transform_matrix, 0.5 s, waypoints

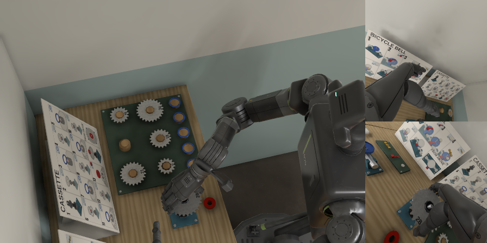R 422 -14 116, -2 -3 -100, 83 55 -3, 96, tips 15 -9 123, 21 116 116, 4 115 120, -13 113 118, -28 110 98. L 554 217 415, 34 -88 -34, -80 -46 39, 96, tips 15 12 123, 21 -106 124, 4 -106 125, -13 -107 122, -28 -104 102. Base. Camera 468 662 1703, -2 -52 -85, -100 2 1
right matrix: -0.555 0.832 -0.017 0.422 0.832 0.554 -0.029 -0.014 -0.015 -0.030 -0.999 0.116; gripper: 0.096; thumb: 0.015 -0.009 0.123; index: 0.021 0.116 0.116; middle: 0.004 0.115 0.120; ring: -0.013 0.113 0.118; little: -0.028 0.110 0.098
left matrix: 0.499 -0.799 0.335 0.554 -0.141 -0.457 -0.878 0.217 0.855 0.391 -0.341 0.415; gripper: 0.096; thumb: 0.015 0.012 0.123; index: 0.021 -0.106 0.124; middle: 0.004 -0.106 0.125; ring: -0.013 -0.107 0.122; little: -0.028 -0.104 0.102
base: 0.000 0.000 0.000

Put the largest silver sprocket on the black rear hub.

right matrix: -0.554 0.833 0.007 0.422 0.831 0.553 -0.063 -0.014 -0.056 -0.029 -0.998 0.096; thumb: 0.014 0.003 0.126; index: 0.020 0.113 0.118; middle: 0.004 0.109 0.121; ring: -0.011 0.106 0.121
left matrix: 0.499 -0.799 0.335 0.554 -0.142 -0.457 -0.878 0.217 0.855 0.391 -0.341 0.414
base: 0.000 0.000 0.001
